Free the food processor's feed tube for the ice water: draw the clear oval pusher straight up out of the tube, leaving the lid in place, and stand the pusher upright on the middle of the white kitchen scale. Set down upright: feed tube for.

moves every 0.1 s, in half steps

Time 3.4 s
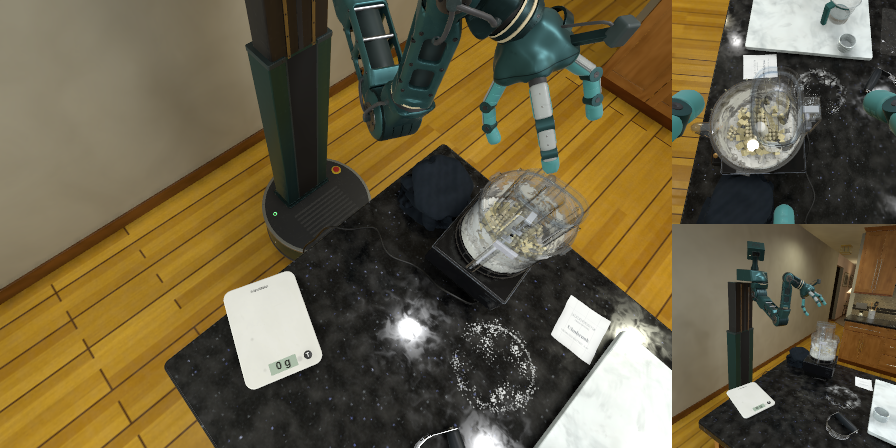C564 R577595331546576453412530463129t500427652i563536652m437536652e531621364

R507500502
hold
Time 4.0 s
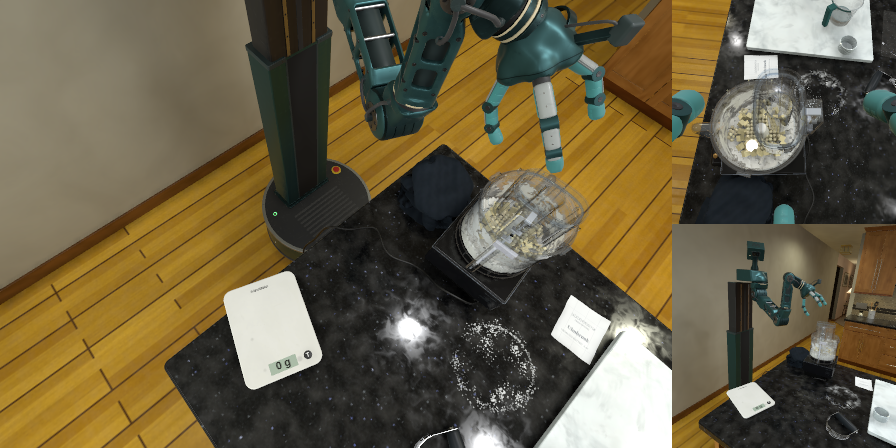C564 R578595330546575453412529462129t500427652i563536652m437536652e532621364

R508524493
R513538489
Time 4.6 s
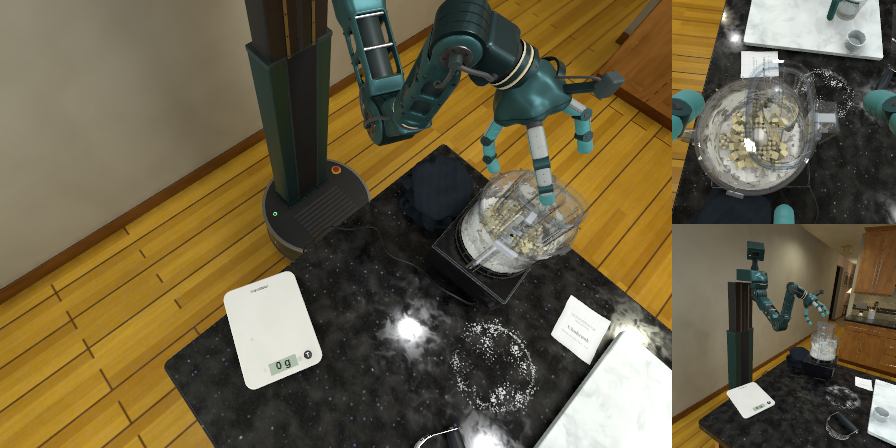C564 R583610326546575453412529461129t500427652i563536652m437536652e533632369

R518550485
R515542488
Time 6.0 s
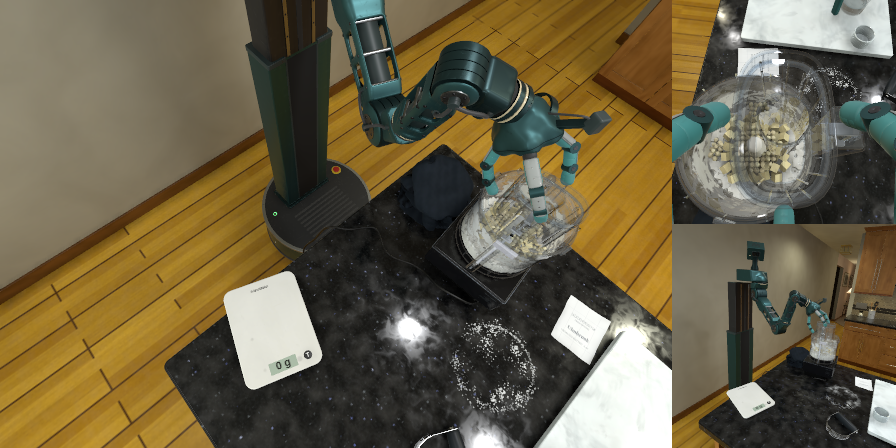C564 R586620323546575453413529461101t500448654i545526654m437536652e533639374

Rt500508498i488493498
Rt500509497i485492497
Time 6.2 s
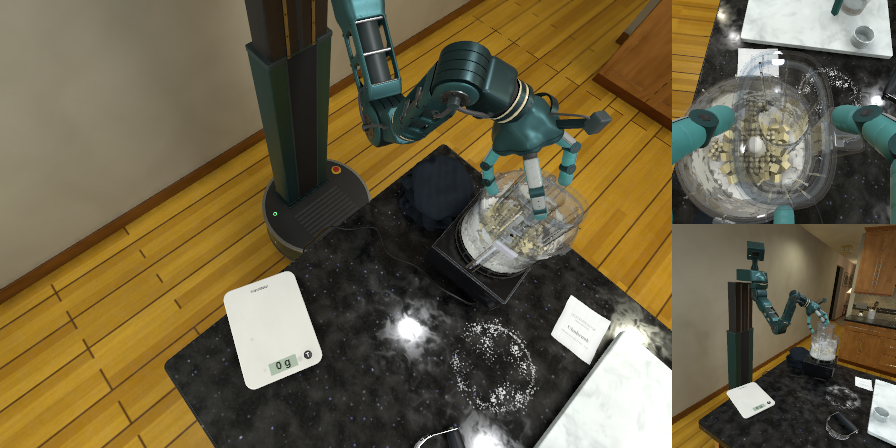C564 R586620323546575452412529461097t500451653i542524654m437536652e533639374

Rt500512496i481489496
Rt500515495
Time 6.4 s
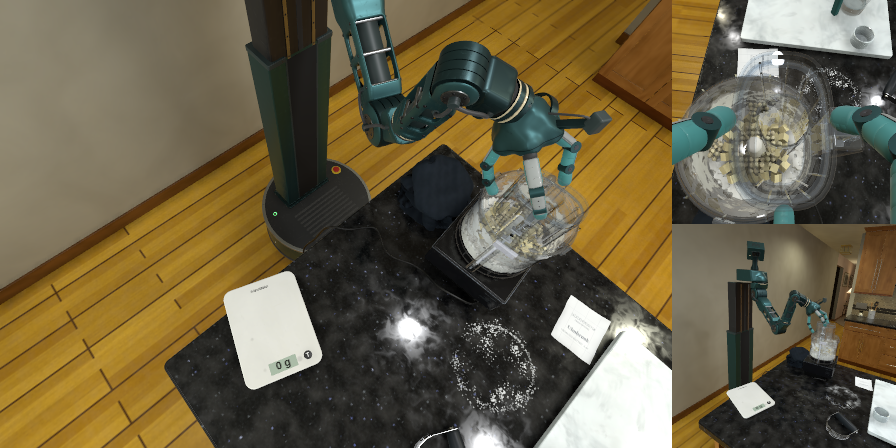C564 R586620323546575452412529461096t500451652i541524654m437536652e533639374

Rt500518495
Rt500520496
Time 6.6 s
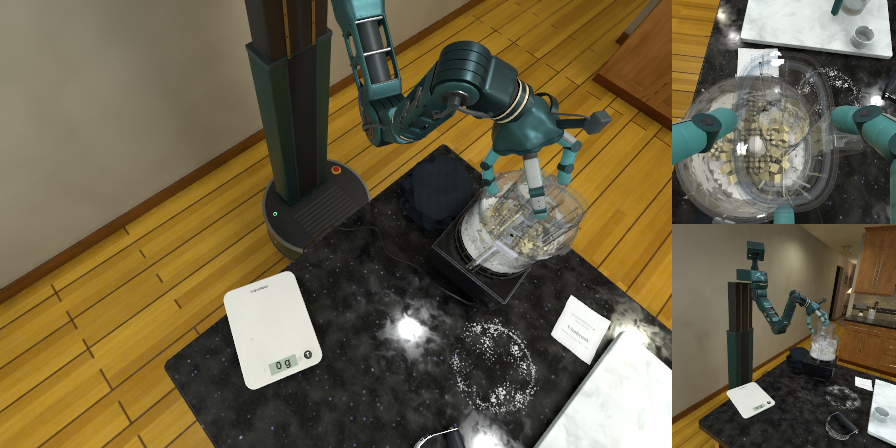C564 R586620323546575452412529461095t500453651i542524654m437536652e533639374

Rt500521497
hold
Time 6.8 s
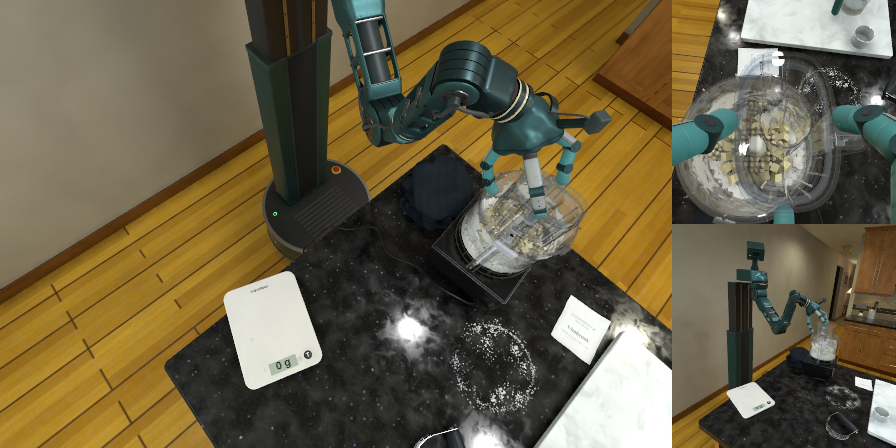C564 R587620323546575453412529461095t500454651i543525654m437536652e533639374

hold
R499496498
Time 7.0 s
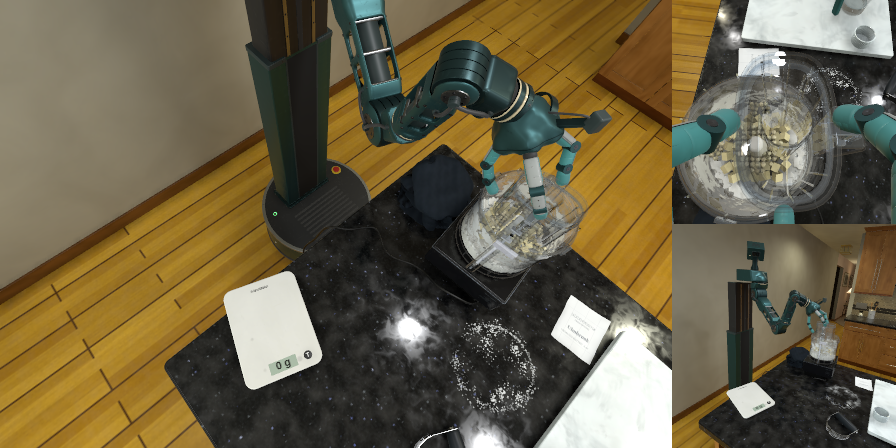C564 R587620323546575453413529461095t500455652i543525654m437536652e533639374

R499492498
R499480498
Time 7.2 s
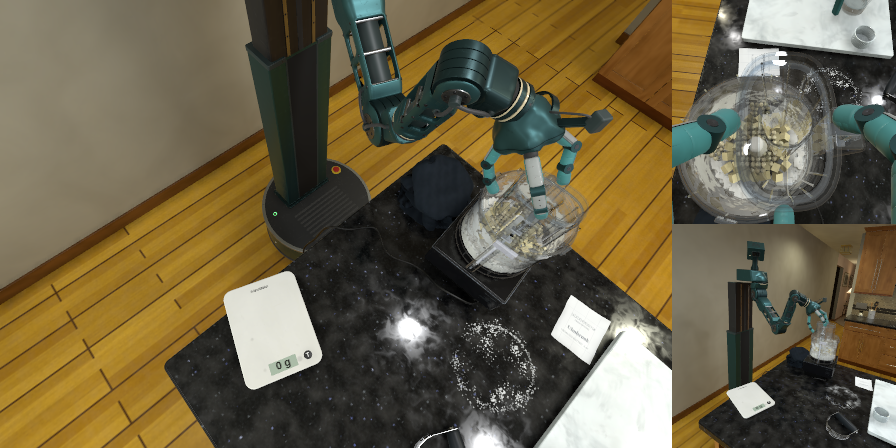C564 R587619323546575453413529461095t500455652i543525654m437536652e533638374

R499470498
R498456501
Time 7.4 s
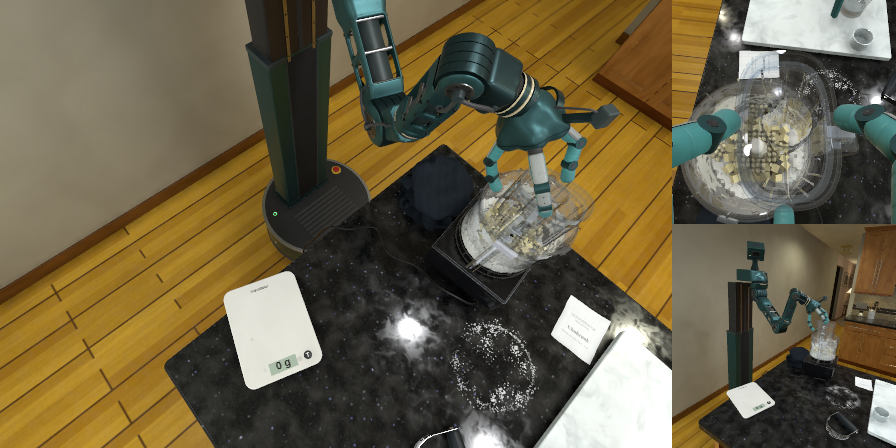C564 R587616323546575453413529461095t500455652i543525654m437536652e533636373

R498442501
R498434501
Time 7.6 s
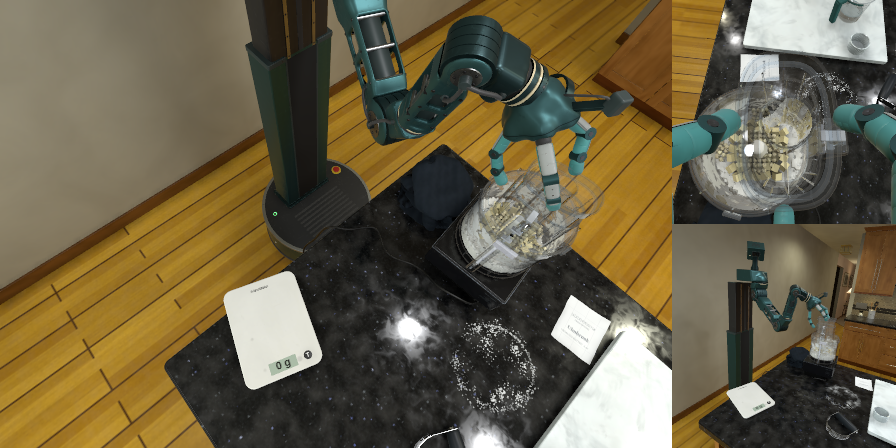C564 R587610323546575453413529461095t500455652i543525654m437536652e534632370

R498430501
R500434500
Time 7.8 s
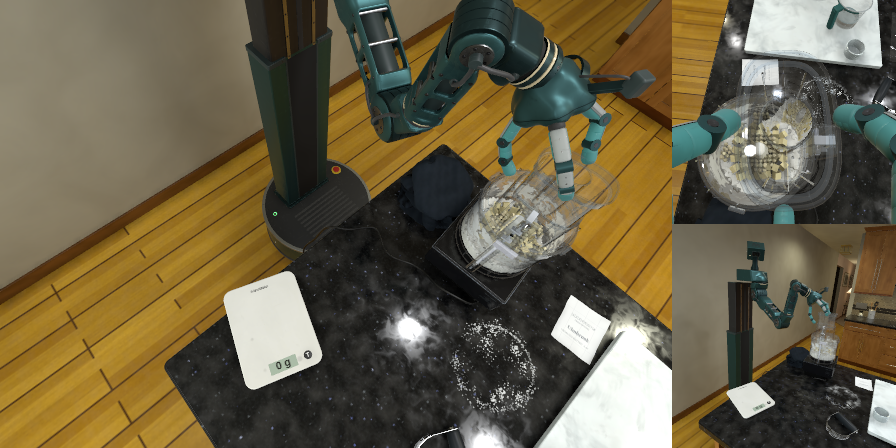C564 R587603323546575453412529461095t500455652i543525654m437536652e535625367

R500444500
R500464500
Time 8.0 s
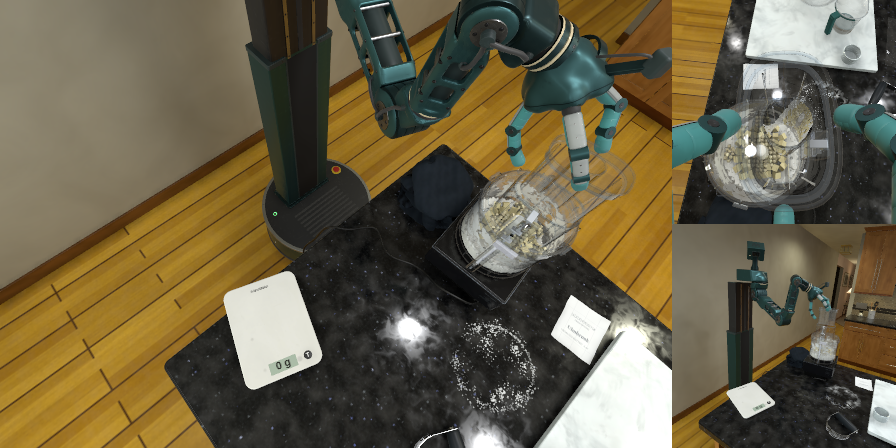C564 R587597323546575453412529461095t500456652i544525654m437536652e536620365

hold
R500498500
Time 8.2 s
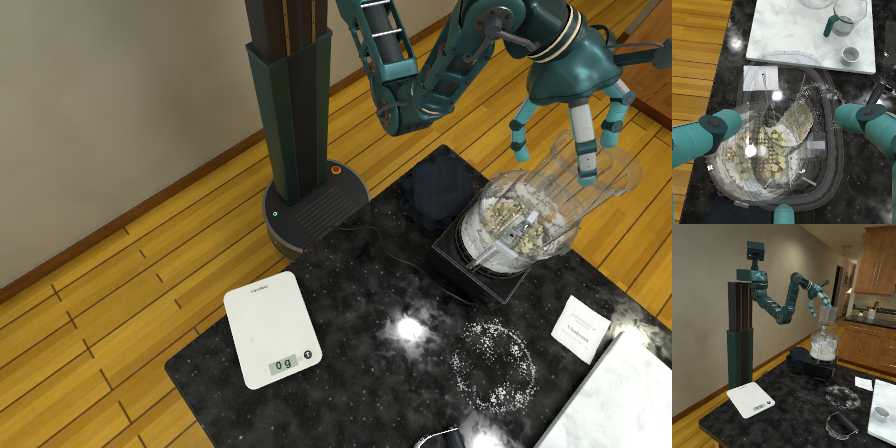C564 R586595323546575453412529461095t500456652i544525654m437536652e537618365

hold
hold
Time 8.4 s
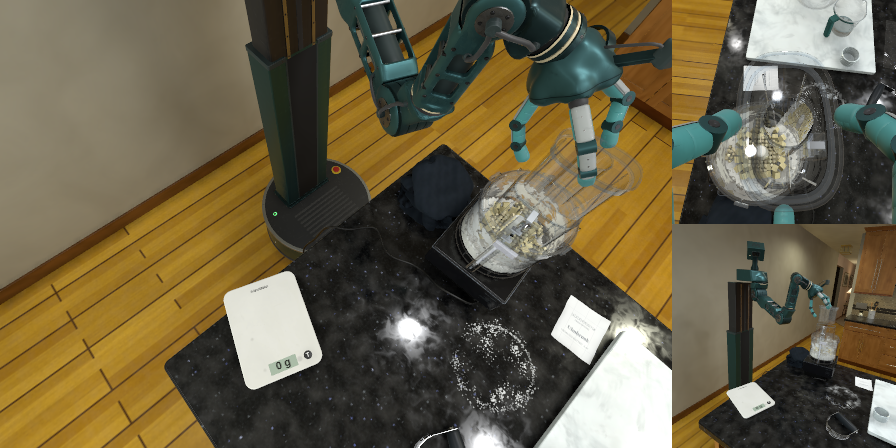C564 R587595323546575453412529461095t500456652i544525654m437536652e536618365

R487498498
R468496492
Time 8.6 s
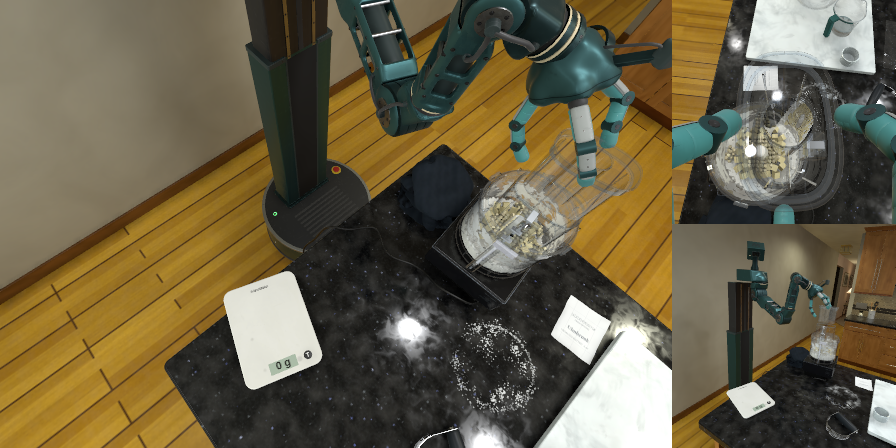C564 R586595323546575453412529461095t500456652i544525654m437536652e536618364

R446496485500502500500
R427496479500504500500
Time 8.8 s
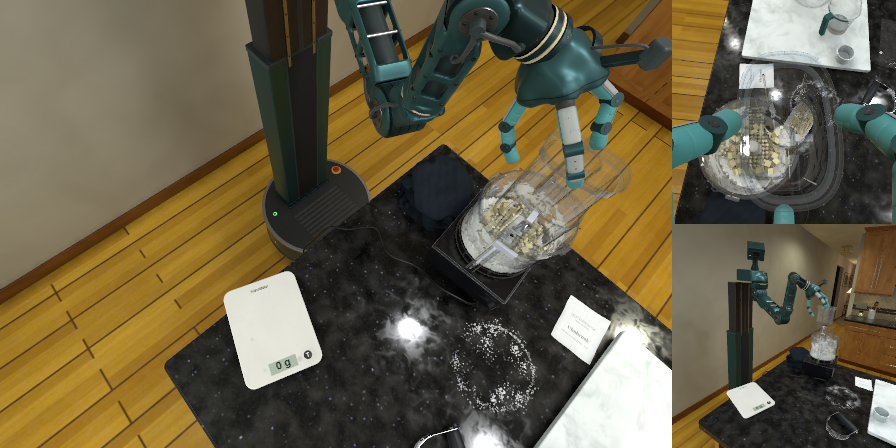C564 R580594321545575452412529462095t500456652i544526654m437536652e532618363

R413500476500506500500
R403506473500508500500
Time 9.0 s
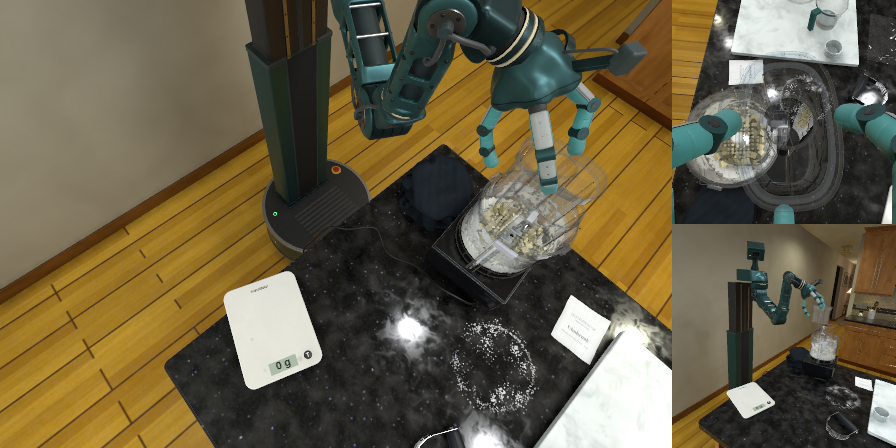C564 R571594318544575451411529464095t500456652i544526654m437536652e525618361

R399512473500510500500
R397518473500512500500
